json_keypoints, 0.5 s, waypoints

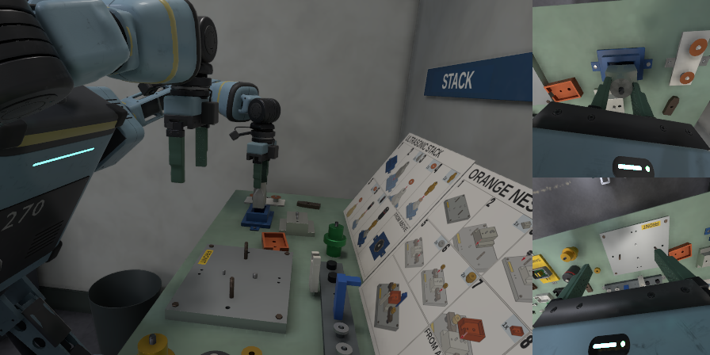R 431 -35 251, 0 0 -100, 0 100 0, 110. L 503 371 120, -1 -1 -100, 27 96 -1, 34. Base. Camera 627 -606 393, -11 96 -25, 99 12 5
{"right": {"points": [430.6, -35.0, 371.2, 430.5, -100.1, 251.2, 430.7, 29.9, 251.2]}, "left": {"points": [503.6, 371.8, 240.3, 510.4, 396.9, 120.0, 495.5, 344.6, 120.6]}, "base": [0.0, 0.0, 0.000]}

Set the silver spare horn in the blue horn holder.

{"right": {"points": [430.3, -35.2, 371.3, 430.3, -100.2, 251.3, 430.5, 29.8, 251.3]}, "left": {"points": [501.8, 372.1, 232.7, 503.9, 380.6, 112.6, 498.4, 361.4, 112.8]}}
